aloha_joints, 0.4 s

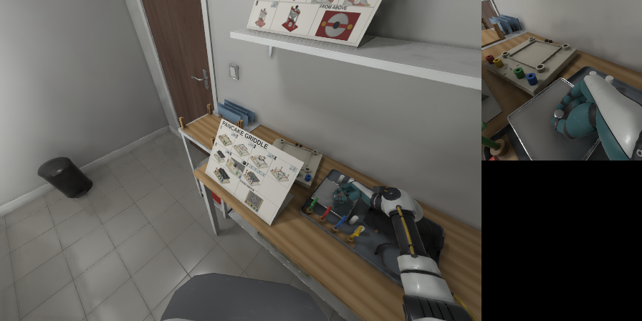R joints 17 34 76 73 -57 3, 533 -350 913, 8 66 -74, 99 -12 0, 5, tips 15 31 124, 16 58 126, 6 44 65, -9 41 58, -21 41 52. Torso joints 452. Base. Head 7 46. Camera 71 5 1556, 69 9 -72, 13 -99 0
[0.290, 0.601, 1.318, 1.280, -0.998, 0.044, 0.05, 0.015, 0.031, 0.124, 0.016, 0.058, 0.126, 0.006, 0.044, 0.065, -0.009, 0.041, 0.058, -0.021, 0.041, 0.052, 0.452, 0.000, 0.000, 0.000, 0.130, 0.800]

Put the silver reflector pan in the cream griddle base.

[0.375, 0.740, 1.230, 1.417, -1.077, 0.011, 0.00, 0.017, 0.048, 0.119, 0.018, 0.043, 0.119, 0.006, 0.045, 0.063, -0.010, 0.042, 0.056, -0.021, 0.041, 0.052, 0.452, 0.000, 0.000, 0.000, 0.129, 0.800]
